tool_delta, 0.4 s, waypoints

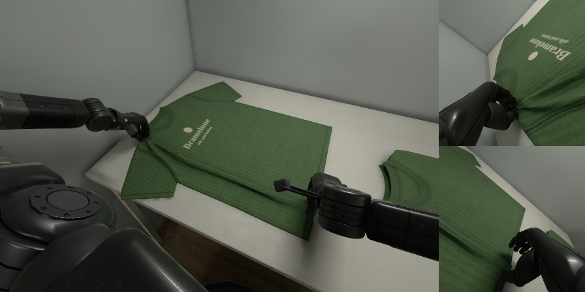R 229 515 257, 3 100 6, 44 -6 90, 47, tips 15 16 125, 21 78 125, 4 78 126, -13 78 121, -28 81 109. L -309 545 535, -8 99 6, -44 1 -90, 0, tips 17 -42 123, 24 -57 125, 3 -58 125, -13 -51 121, -28 -53 110. Base. Head 37 46. Camera 562, -2 75 66, 100 3 0

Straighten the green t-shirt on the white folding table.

R500498529500500500501t500500500i500500500m500501500r500500500l500500500 L500500501t504467481i495521490m502511494r500500500l500500500 B500500500
